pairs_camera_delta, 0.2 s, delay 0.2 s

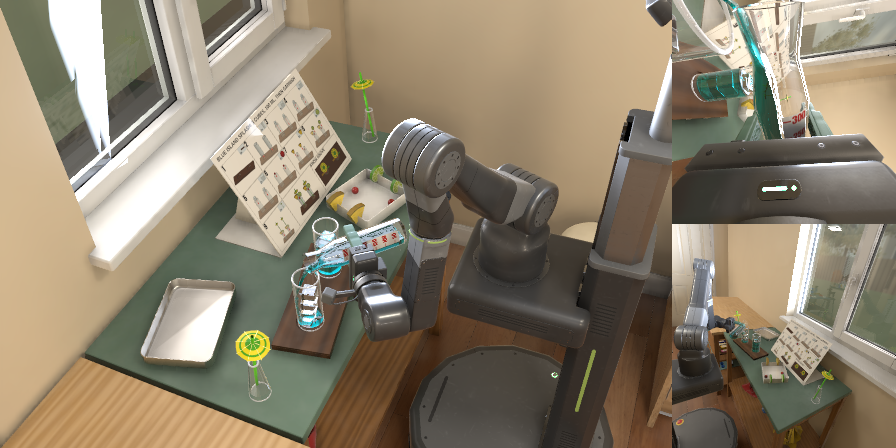R 28 38 1499, -28 -63 73, -2 -75 -66, 57. Base. Camera 1220, -6 -74 -67

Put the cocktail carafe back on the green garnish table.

position x=+0 y=-2 z=-3 rotation rx=+0.7 ry=+1.4 rz=-1.6 grip=-10 | base forward=+0 left=+0 turn_left=+0.0
